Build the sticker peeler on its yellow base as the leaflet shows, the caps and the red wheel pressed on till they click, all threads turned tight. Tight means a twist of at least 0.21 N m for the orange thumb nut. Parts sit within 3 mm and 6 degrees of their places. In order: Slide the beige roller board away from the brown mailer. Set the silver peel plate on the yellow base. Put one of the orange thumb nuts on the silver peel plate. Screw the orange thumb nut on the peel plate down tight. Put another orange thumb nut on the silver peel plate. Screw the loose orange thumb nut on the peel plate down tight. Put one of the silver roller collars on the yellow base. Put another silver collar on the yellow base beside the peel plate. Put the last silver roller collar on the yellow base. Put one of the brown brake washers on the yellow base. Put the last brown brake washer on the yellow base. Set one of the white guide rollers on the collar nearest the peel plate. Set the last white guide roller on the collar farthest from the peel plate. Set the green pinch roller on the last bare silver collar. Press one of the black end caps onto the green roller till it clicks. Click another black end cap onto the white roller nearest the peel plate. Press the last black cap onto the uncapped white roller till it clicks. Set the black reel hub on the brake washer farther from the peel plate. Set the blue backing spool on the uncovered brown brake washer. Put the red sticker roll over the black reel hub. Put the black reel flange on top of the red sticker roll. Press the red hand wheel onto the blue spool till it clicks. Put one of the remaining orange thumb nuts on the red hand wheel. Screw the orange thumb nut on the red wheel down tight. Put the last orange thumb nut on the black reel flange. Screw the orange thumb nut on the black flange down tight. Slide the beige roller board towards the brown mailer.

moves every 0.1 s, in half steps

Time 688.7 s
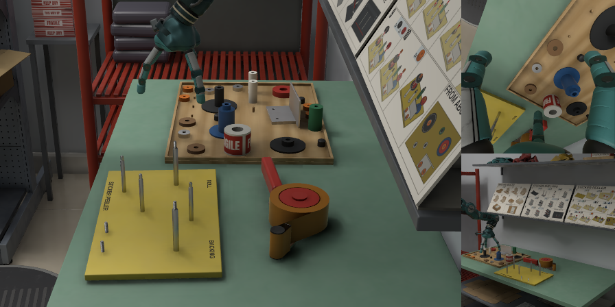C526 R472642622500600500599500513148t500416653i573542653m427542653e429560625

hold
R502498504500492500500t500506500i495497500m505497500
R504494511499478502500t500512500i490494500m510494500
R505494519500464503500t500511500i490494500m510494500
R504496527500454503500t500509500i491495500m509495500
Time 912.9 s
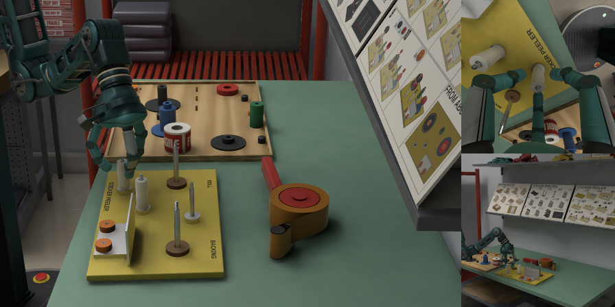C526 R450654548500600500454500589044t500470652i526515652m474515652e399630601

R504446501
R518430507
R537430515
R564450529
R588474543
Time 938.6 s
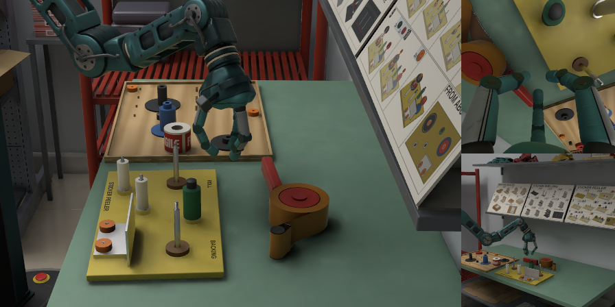C526 R501642544500600499443500582029t500477652i520511652m480511652e437610586

R556500602503494500500
R552500604501494498500
R547500607500494500500
R543500606500496500500
R537502610500496500500
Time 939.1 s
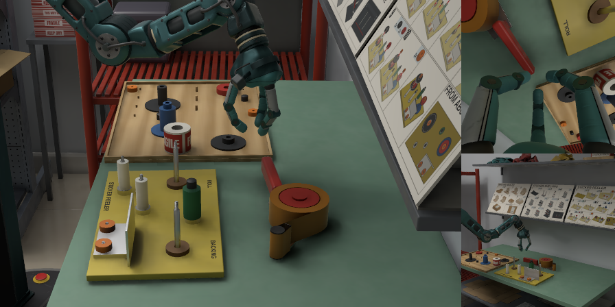C526 R513642568500600500439500579029t500477652i520511652m480511652e443608599

R533504612500494500500
R527504612500494500500
R522504613501494498500
R518504615501494498500
R512506615500494500500
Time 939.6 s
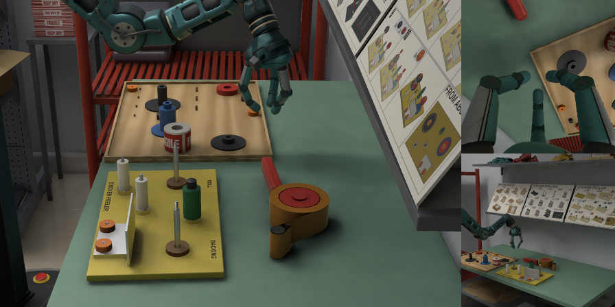C526 R521643600500600500435500576029t500477652i520511652m480511652e447606613

R507508616500494500500
R502510615
R498510614502496501500
R492510615502494501500
R487512615500494500500
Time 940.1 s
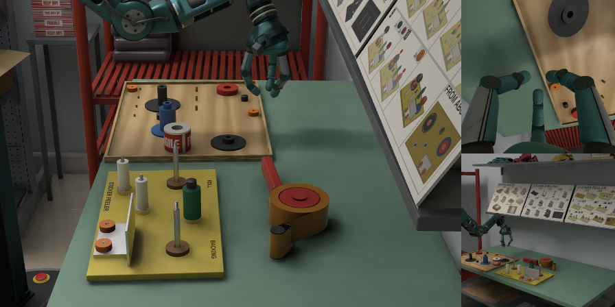C526 R522645630500600500432500573029t500477652i520511652m480511652e447603627

R482514614500494500500
R478516613500494500500
R473520609
R469528609501496498500
R465534603501494498500
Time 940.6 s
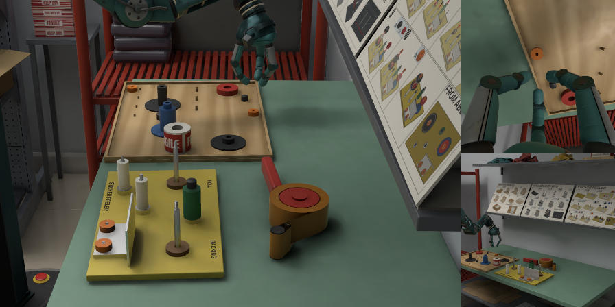C526 R516650659500600499429501570029t500477652i520511652m480511652e444601642

R466540586502494501500
R476542558
R489534530
R496518512
hold
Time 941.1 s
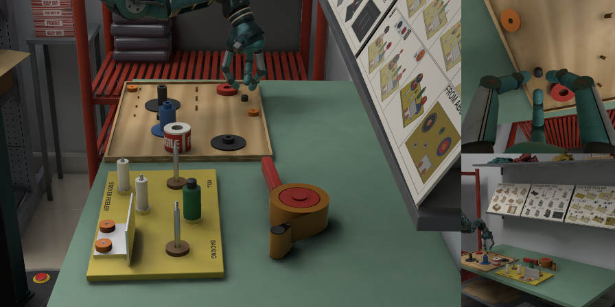C526 R511659672500600500427500568029t500477652i520511652m480512652e442599649

hold
hold
R500516500
R500534500
R501540498
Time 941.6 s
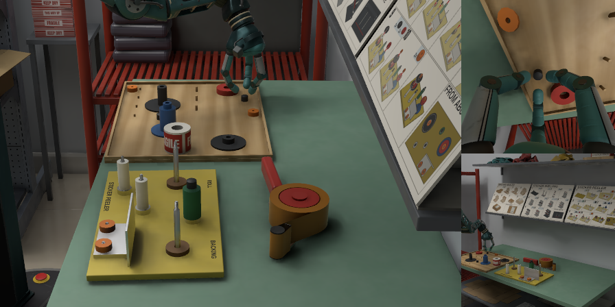C526 R510662672499600500427500568029t500477652i520511652m480512652e442599649

R501532498
R500520500
hold
hold
hold
Rt500504500i496498500m504498500
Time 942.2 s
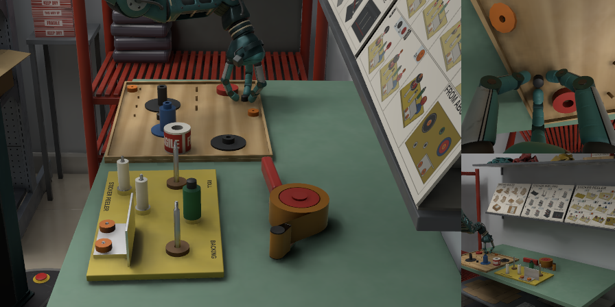C526 R511667672500600500427500568029t500477652i520511652m480512652e443598649

hold
Rt500504500i496498500m504497500
Rt500504500i496498500m504497500
Rt500504500i496498500m504497500
Rt500504500i496498500m505497500
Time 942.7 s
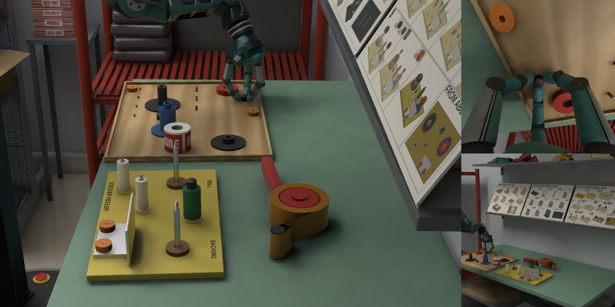C526 R511667672500600500427500568017t500484652i515508653m486508653e443598649

Rt500499500i498499500m502499500
Rt500502499i496498498m504497498
Rt500505497i493496495m507496495
Ri493496496m507496496
R501486496
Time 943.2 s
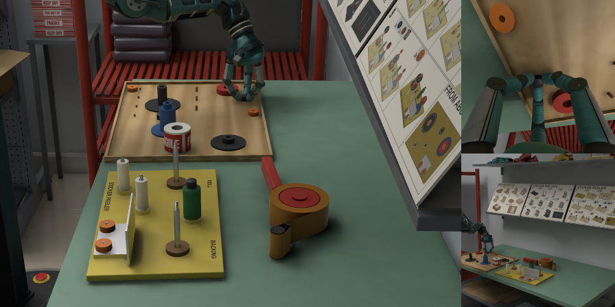C526 R511667672500600500427500568014t500484652i513508652m487507652e443598649

R503458490
R508438468500502500500i494496497
R516436436500504500500i494496497m506496497
R520444408500506500500
R522454394500508500500
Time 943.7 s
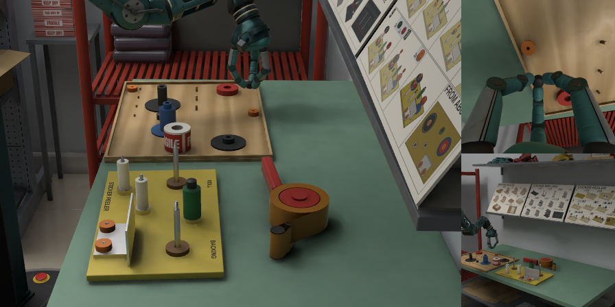C526 R513653661500600500429500570014t500484652i513508652m487507652e443603642

R518466389500508500500
R515472386500508500500
R508478385499508502500
R503478384499508502500
R498482382499508502500
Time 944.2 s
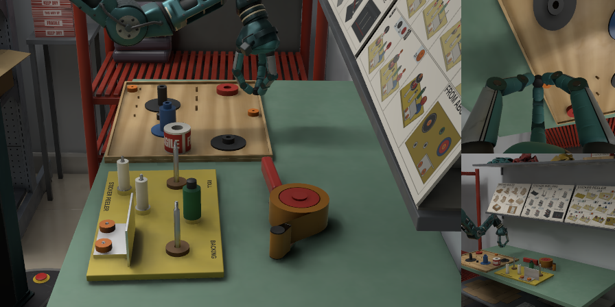C526 R516646632500600501434499575014t500484652i513508652m487507652e444607628

R492484383500510500500
R487486386498510499500
R482488385498508499500i495496497m506496497
R477490386499508502500
R471490386499510502500
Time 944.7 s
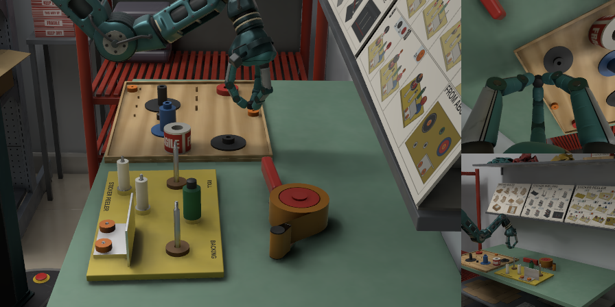C526 R512642599500600500441500580014t500484652i513508652m487507652e441611614

R464490389500510500500
R458494389500510500500i495496498m506496497
R453494393500508500500i495496498m506496497
R449494394499508502500i495496498m506496497
R444496398499510502500i495495497m505496497
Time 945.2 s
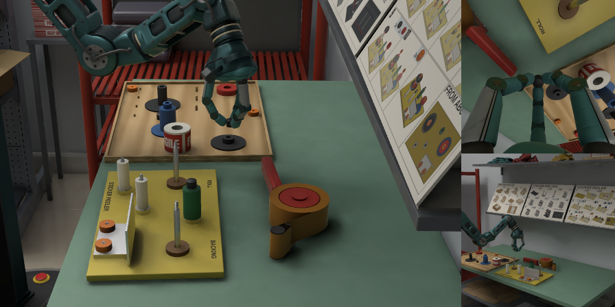C526 R500641571500600501447499585014t500485652i513508652m487507652e435615601

R440496400500510500500i495495497m505496497
R434498403498510499500i495495497m505495497
R429498407498510499500i495495497m506495497
R422500411499510502500i495495497m505495497
R420500415499510502500i495495497m505495497
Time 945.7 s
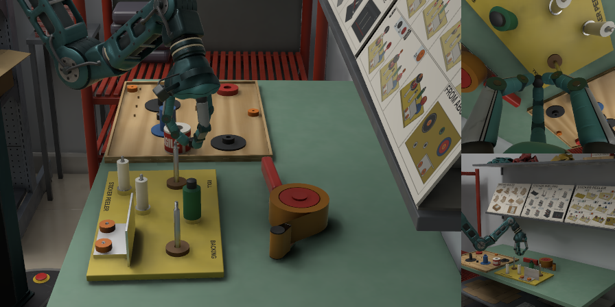C526 R484640549500600500454500589014t500484652i513508652m487507652e426618590

R416504419500510500500i495495497m505495497
R412506424500510500500i495495497m505495497
R419510437499508502500i495495497m505495497
R436512456499506502500i495495497m505495497
R457510473i495495497m505495497
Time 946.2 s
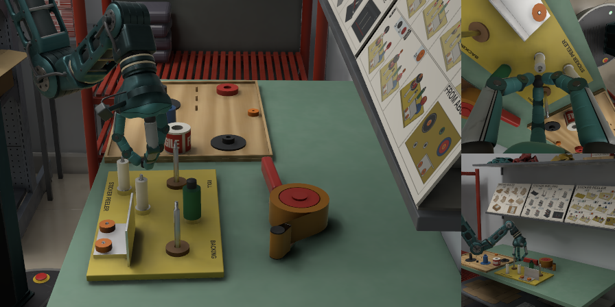C526 R463642532500600500461500592014t500484652i513508652m487507652e416621585

R482506488500502500500i495495497m505495497
Ri495495497m505495497
Ri495495497m505495497
Ri495495497m505495497
Rt500505498i495495497m505495497
Ri495495497m505495497
R502508501i495495497m505495497
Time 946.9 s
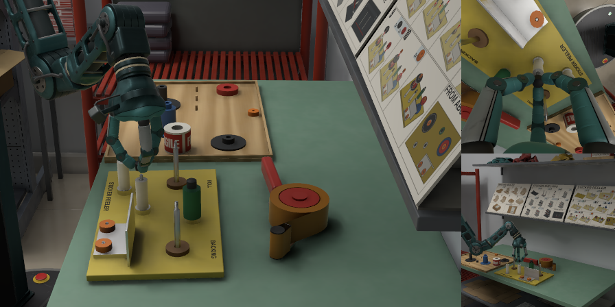C526 R461643530500600500462500593014t500485652i513508652m487507652e414622584

R502516501i495495497m505495497
R500522500i495495497m505495497
R500520500i495495497m505495497
R500514500i495495497m505495497
Ri495495497m505495497
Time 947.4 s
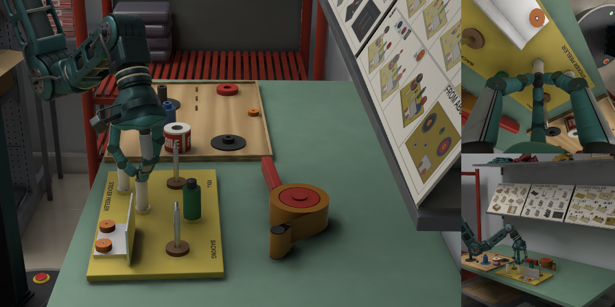C526 R461647530500600500462500593014t500485652i513508652m487507652e413623586

Ri495495497m505495497
Ri495495497m505495497
Rt500508497i492492495m509493495
Rt500518491i479485486m521486485
Rt500528482i467479472m533479471
R500504500t500531478i464477466m536477465
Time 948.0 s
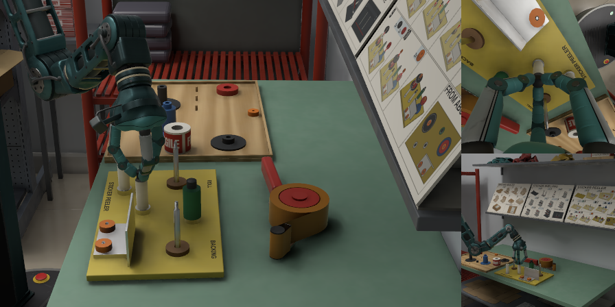C526 R461647530500600500462500593011t500486651i512507651m488507651e413623586

R500510500i465477466m536478466
R500514500i465477467m535478467
R500516500t500530479i465477467m535478467
R500522500i465477468m535478467
R500524500i465477467m535478467
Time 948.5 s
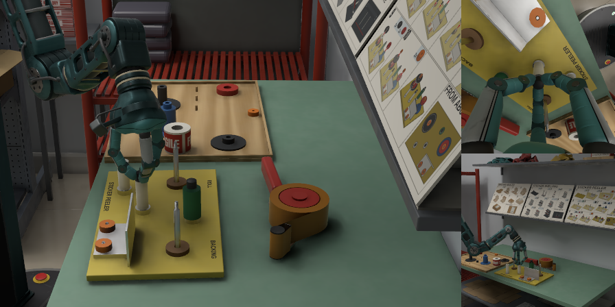C526 R461649530501600500462501592010t500487650i512507651m488507651e412623586

R500522500t500529480i465477467m535478467
hold
hold
R500512500
R500504500
R500498500
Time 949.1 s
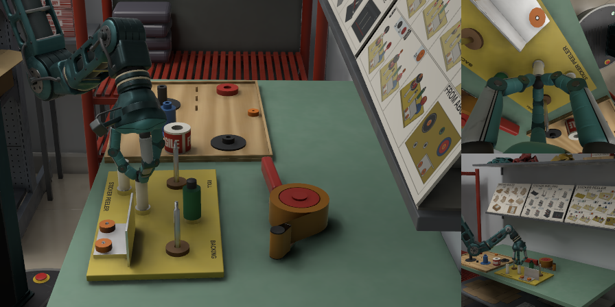C526 R461649530501600500462500592010t500487651i512507651m489507651e413623586

R500492500
R500490500
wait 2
Rt500524486i471483477m529483477
Rt500508496i489494494m511494494
Rt500499500i500500501m499500500
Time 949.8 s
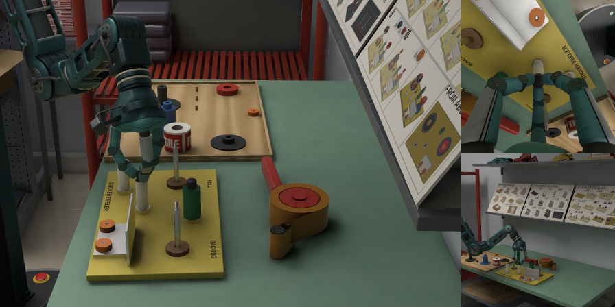C526 R461648530500600500462500593012t500485651i512507651m488507652e413623586

Rt500499500i501500500
Rt500499499i501500499m499500499
Rt500498499i501500498m499500499
Rt500495500i504502499m496502500
Rt500494501i505503500m494503500
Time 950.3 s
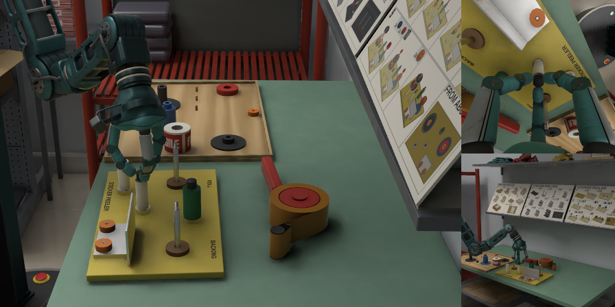C526 R461647530500600500462500593022t500480651i516509651m484509652e413623586

Rt500496501i505503501m495503501
Rt500498501
R499498502
R500474503
R505450509
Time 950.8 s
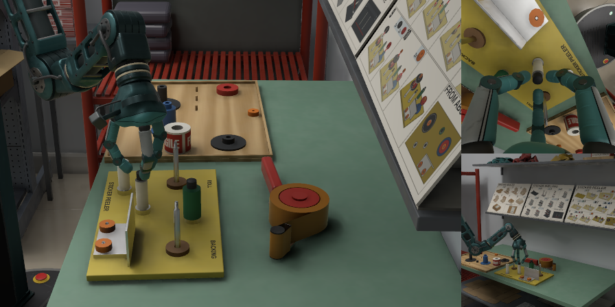C526 R461644530500600500462500593029t500477652i520512652m480511652e413622585

R524452540500496500500
R544472576500492500500
R553486600500488500500
R551492608502488501500
R544496611502490501500
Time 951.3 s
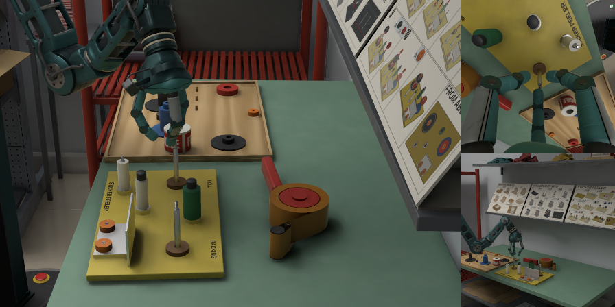C526 R472638552500600500455500589030t500477652i520512652m480511652e419622591

R536500611502490501500
R527502612500488500500
R523502614500488500500
R517504616502488501500
R509506616503488500500
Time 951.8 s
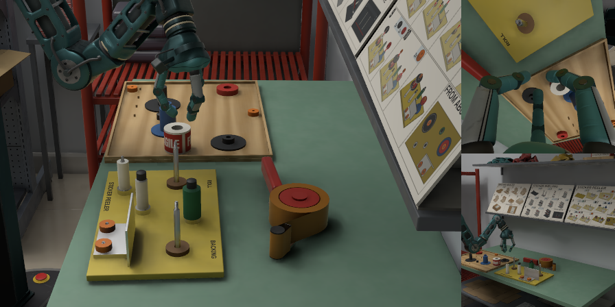C526 R479638581500600500446500584030t500477652i520512652m480511652e420624604

R501508617503488500500
R492508615500488500500
R485510614500488500500
R479514615502488501500
R471518613502488501500
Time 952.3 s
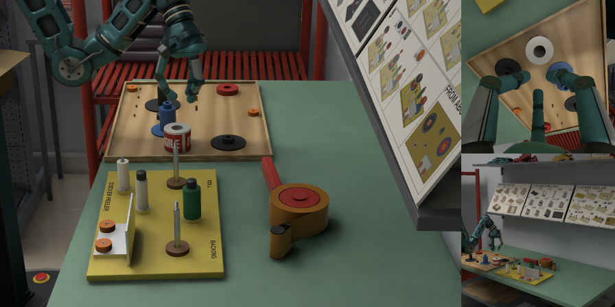C526 R476641611500600499437500578030t500477652i520512652m480511652e416626616

R464520608503486500500
R455526603503486500500
R451532599502486501500
R447544591502488501500
R447554578502490501500
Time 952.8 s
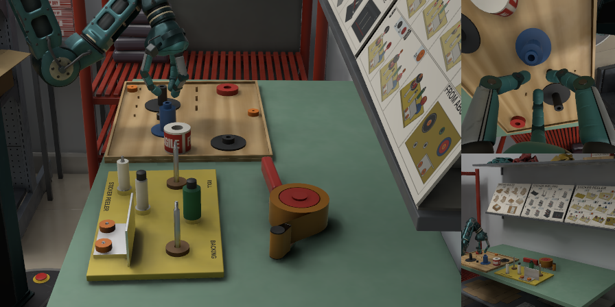C526 R465648634500600499429500571030t500477652i520512652m480511652e405629622

R462558554502492501500
R476554530
R491534511t500499500
hold
hold
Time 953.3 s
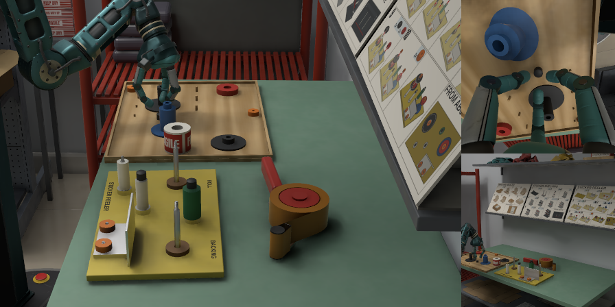C526 R459659642500600500427500568030t500477652i520512652m480511652e398630621

hold
hold
R498516499
R498534499
R498542499
R500534500
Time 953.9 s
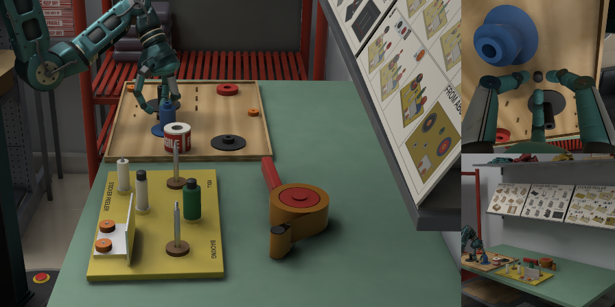C526 R459664642499600500427499568030t500476652i520512652m480511652e396631619

R500520500
hold
hold
hold
Rt500505500i496498500m504498500
hold
